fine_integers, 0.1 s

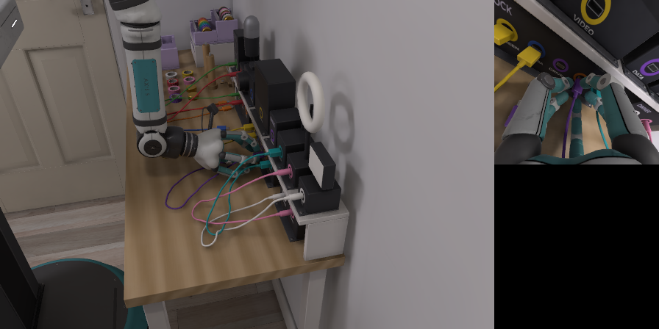R 659 -41 53, 93 0 -36, -11 -95 -29, 29, tips 0 -23 147, 22 -7 147, 13 18 146, -13 18 147, -22 -7 147. Base. Camera 469 -896 682, 16 78 -60, 97 -22 -2
65878,-4109,5345,-24249,3870,-16625,2907,0,-2288,14676,2164,-674,14660,1343,1795,14642,-1319,1798,14687,-2167,-713,14660,0,0,0

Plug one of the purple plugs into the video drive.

66460,-4125,5145,-24256,3875,-16613,1771,0,-1688,14476,1464,-474,14360,843,1195,14342,-819,1098,14387,-1467,-513,14360,1,-1,0
